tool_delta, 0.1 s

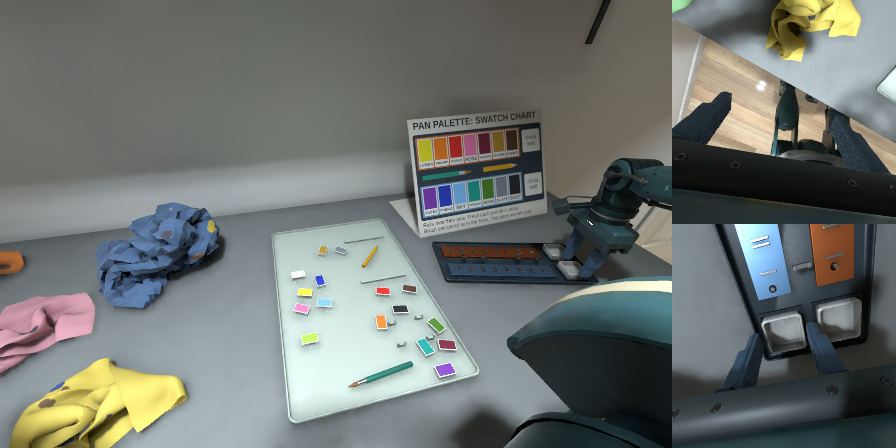R 529 440 462, 1 100 -1, 3 1 100, 49. L -309 194 28, 0 100 0, 87 0 50, 110. Base. Head -30 36. Camera 477, 0 59 81, 100 0 0

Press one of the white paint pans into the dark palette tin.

R540494487500500500500 L500500500 B500500500
